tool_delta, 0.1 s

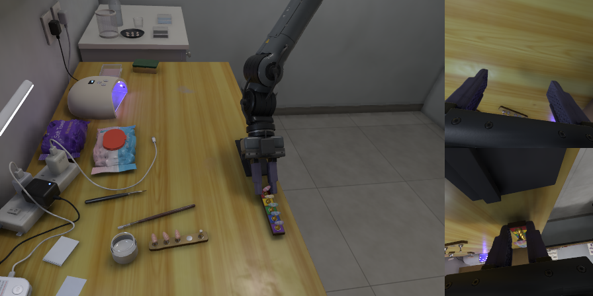R 138 514 489, 11 68 -72, 99 0 15, 25. L 71 425 51, -12 99 -2, 16 0 -99, 94. Base. Camera 540, 4 63 78, 100 -7 0

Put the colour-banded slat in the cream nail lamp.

R482499483500500500490 L500500500 B500500500
